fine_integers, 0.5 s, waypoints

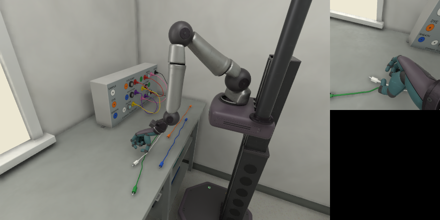R 431 316 899, 7 43 -90, 99 -15 0, 14, tips 18 27 106, 17 67 108, 6 44 74, -10 40 66, -22 39 60. Base. Camera 74 862 1455, 34 -82 -45, -92 -40 4
43086,31572,89906,-21240,-18359,-4906,1359,1768,2689,10626,1722,6717,10759,599,4380,7450,-989,4032,6624,-2164,3903,5987,0,0,0

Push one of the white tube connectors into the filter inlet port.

43083,32468,88146,-21111,-18431,-4911,1345,1764,2633,10617,1696,6699,10746,605,4389,7516,-993,4056,6624,-2145,3904,5990,7,5,0
